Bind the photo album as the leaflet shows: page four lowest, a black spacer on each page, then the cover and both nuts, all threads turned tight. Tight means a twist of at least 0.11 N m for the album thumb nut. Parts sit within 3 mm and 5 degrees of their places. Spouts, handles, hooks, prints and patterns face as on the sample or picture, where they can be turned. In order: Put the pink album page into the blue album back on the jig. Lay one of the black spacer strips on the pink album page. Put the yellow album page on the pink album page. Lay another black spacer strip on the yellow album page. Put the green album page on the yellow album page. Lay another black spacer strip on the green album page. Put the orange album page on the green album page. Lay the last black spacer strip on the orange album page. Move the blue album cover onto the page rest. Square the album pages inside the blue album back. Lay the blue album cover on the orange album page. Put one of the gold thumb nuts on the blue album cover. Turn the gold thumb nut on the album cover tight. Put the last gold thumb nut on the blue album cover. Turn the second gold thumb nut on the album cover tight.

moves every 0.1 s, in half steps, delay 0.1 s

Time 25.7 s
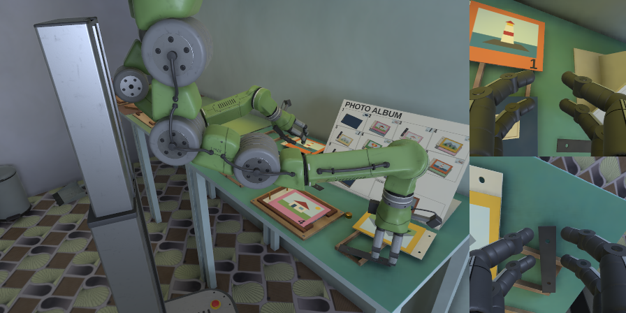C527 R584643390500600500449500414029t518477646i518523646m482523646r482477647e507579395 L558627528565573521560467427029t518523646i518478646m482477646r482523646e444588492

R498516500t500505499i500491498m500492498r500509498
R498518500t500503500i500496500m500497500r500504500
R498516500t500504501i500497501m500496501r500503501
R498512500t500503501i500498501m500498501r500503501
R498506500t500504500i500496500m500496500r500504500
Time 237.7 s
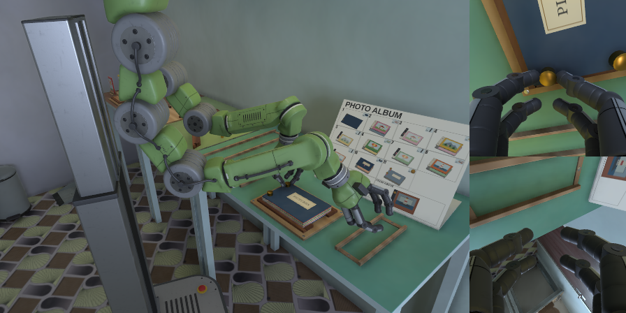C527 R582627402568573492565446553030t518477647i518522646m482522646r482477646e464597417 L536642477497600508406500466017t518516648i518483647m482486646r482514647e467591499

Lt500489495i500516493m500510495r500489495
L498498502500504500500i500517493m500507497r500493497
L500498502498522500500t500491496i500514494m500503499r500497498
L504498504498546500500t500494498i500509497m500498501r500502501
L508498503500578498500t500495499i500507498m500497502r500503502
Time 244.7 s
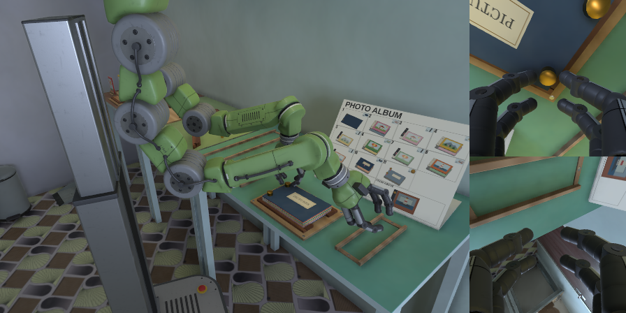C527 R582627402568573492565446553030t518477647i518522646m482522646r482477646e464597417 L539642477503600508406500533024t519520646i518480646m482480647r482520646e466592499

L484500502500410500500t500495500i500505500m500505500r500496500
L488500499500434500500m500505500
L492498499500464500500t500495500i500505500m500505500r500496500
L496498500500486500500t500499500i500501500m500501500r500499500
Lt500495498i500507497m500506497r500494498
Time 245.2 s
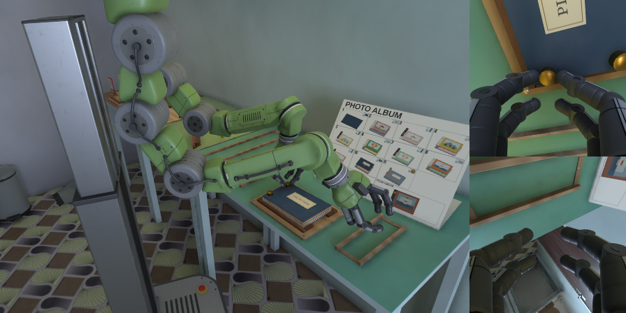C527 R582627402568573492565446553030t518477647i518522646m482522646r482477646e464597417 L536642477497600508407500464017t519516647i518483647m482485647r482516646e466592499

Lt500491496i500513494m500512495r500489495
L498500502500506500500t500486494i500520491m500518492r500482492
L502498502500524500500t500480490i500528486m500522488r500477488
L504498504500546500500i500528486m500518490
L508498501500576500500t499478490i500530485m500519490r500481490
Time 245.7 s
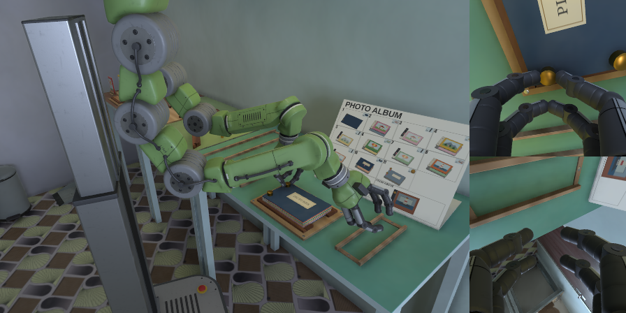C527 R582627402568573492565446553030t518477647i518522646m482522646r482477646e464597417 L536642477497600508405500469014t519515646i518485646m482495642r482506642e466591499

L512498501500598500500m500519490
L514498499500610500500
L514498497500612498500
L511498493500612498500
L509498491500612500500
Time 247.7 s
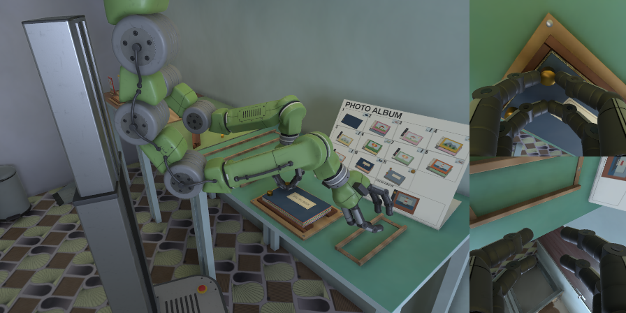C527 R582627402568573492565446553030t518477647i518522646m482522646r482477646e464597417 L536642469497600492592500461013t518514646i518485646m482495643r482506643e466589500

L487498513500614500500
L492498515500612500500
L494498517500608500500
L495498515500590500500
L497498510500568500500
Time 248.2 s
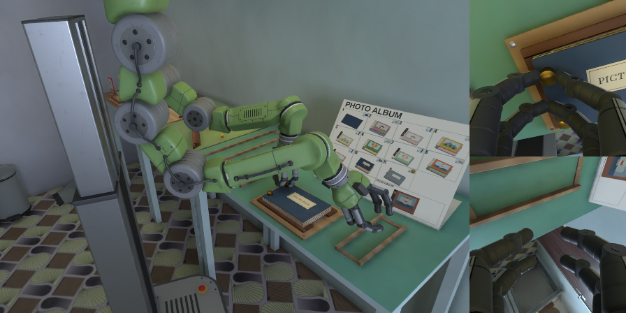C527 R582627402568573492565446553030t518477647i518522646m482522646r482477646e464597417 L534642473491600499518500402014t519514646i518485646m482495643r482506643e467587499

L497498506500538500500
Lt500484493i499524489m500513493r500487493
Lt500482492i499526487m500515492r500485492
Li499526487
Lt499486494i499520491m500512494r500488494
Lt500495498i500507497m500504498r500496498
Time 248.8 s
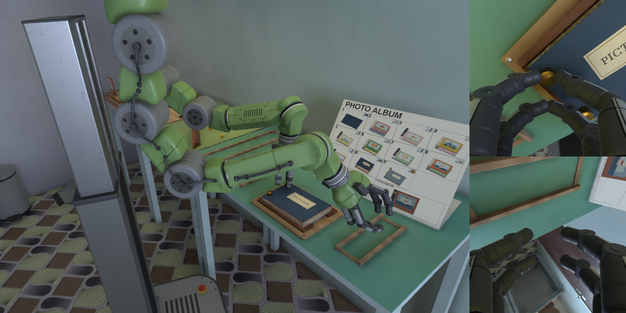C527 R582627402568573492565446553030t518477647i518522646m482522646r482477646e464597417 L534642474491600502487500401013t520514646i518485646m482495643r482506643e467586499

Lt500501500i500499500m500499500r500501500
Lt500501500i500499500m500499500r500501500
Lt500502500i500499500m500498500r500502500
Lt500502500i500498500m500498500r500502500
Lt499505500i500495500m500492501r500507501
Lt499506500i500493500m500488502r500511502
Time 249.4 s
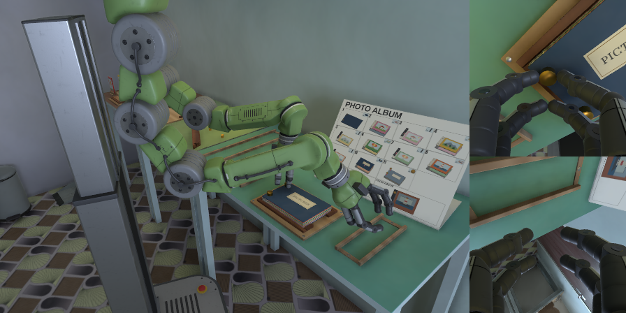C527 R582627402568573492565446553030t518477647i518522646m482522646r482477646e464597417 L534642474491600502487500401019t520517647i518483647m482492643r482508643e467586499

Lt499504500i500496500m500488503r500511503
Li500498500m500491502r500509502
hold
Lm500497501
hold
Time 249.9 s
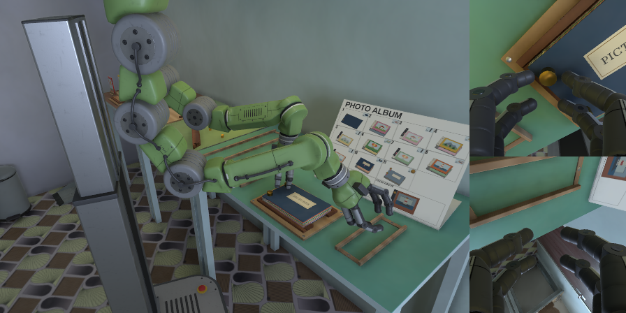C527 R582627402568573492565446553030t518477647i518522646m482522646r482477646e464597417 L534642474491600502487500401030t519523647i518477647m482479646r482522646e467586499

L496496502
L496494502
L498488500
L498478502498498496500
L495462509497488488500
L492450517494472479500
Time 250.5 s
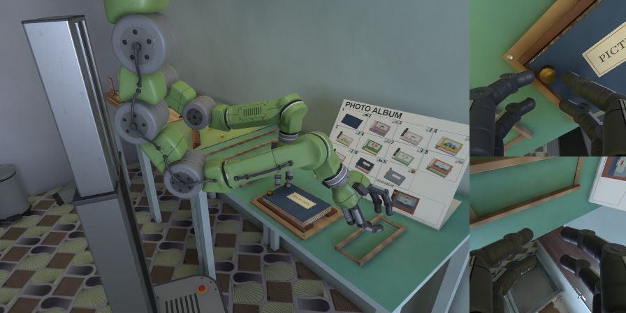C527 R582627402568573492565446553030t518477647i518522646m482522646r482477646e464597417 L534640474492600501488500401030t519523647i518477647m482478647r482522646e466586499

L487440526488454465500
L483438534481442454500
L482440538475436450500
L482446538469436453500
L485456532468446459500
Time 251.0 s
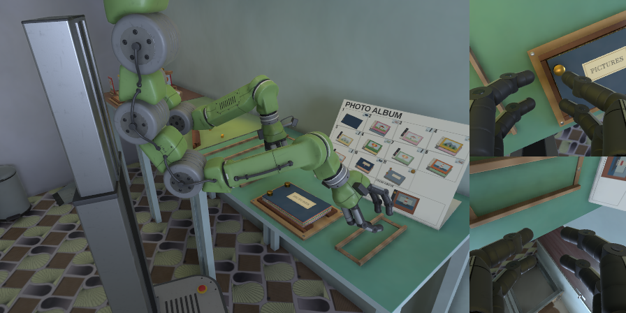C527 R582627403568573492565446553030t518477647i518522646m482522646r482477646e464597417 L532625480526596492526485404030t519523647i518477647m482477647r482522646e447594507

L491466525470458467500
L494478517478470478500
L495486511484482486500
L497492506493492493500
hold
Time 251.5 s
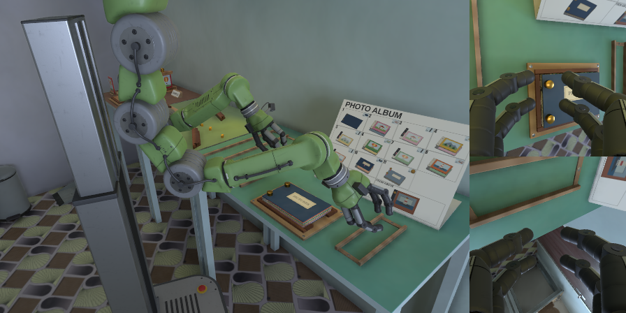C527 R582627403568573492565446553030t518477647i518522646m482522646r482477646e465597417 L530617486554583486548456424030t519523647i518477647m482477647r482522646e430599513

hold
hold
hold
L498500500
L498500498
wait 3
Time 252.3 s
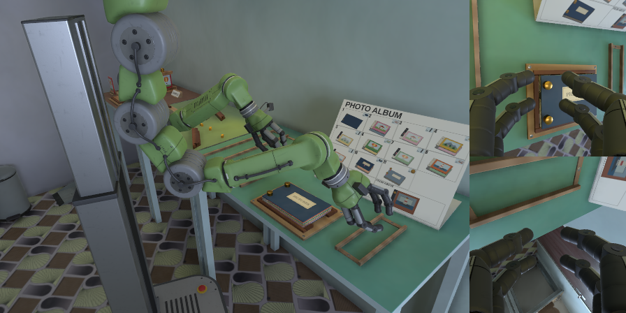C527 R582627403568573492565446553030t518477647i518522646m482522646r482477646e464597417 L530617486555583486548455425030t519523647i518477647m482477647r482522646e429599513

hold
hold
hold
hold
hold
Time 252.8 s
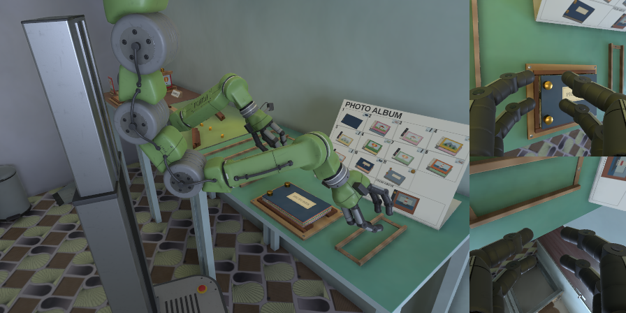C527 R582627403568573492565446553030t518477647i518522646m482522646r482477646e464597417 L530617486555583486548455425030t519523647i518477647m482477647r482522646e429599513

hold
hold
hold
hold
hold
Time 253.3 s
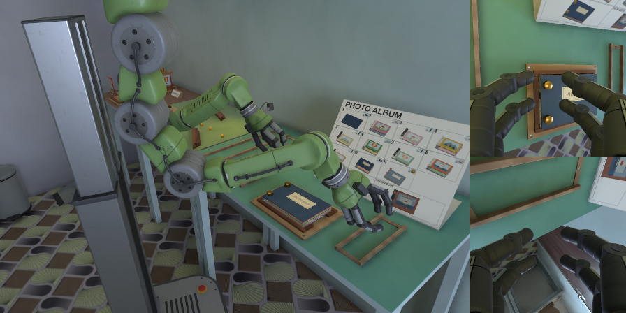C527 R582627403568573492565446553030t518477647i518522646m482522646r482477646e464597417 L530617486555583486548455425030t519523647i518477647m482477647r482522646e429599513

done
